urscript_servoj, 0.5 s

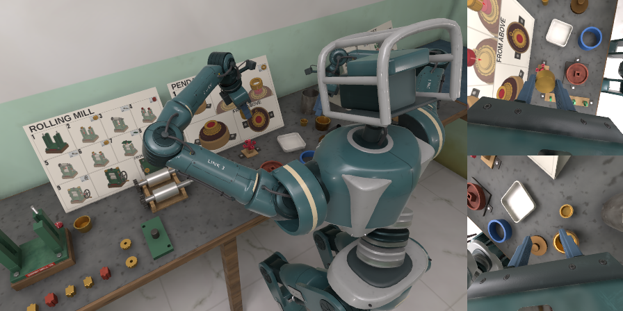R joints 123 60 -114 109 -55 78 -8, 407 -214 99, -7 37 -93, 76 -58 -29, 55. L joints 128 45 -100 104 -53 79 -37, 416 114 214, 7 -38 -92, -99 9 -12, 37. Torso joints 249. Base. Camera -286 526 748, 66 -34 -67, -50 -87 -6
servoj([2.1439, 1.0550, -1.9951, 1.9023, -0.9641, 1.3527, -0.1333]) # right
rq_move(128) # right
servoj([2.2275, 0.7908, -1.7413, 1.8184, -0.9214, 1.3788, -0.6456]) # left
rq_move(169) # left
set_torso([0.249])
set_base([0.000, 0.000, 0.0000])

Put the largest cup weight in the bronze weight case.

servoj([2.0066, 1.0771, -1.8664, 1.8776, -0.5508, 1.0704, -0.1768]) # right
servoj([1.9703, 0.9772, -1.5915, 1.9657, -0.7995, 0.9201, -0.9313]) # left
rq_move(192) # left
set_torso([0.250])
set_base([0.000, 0.000, -0.0001])
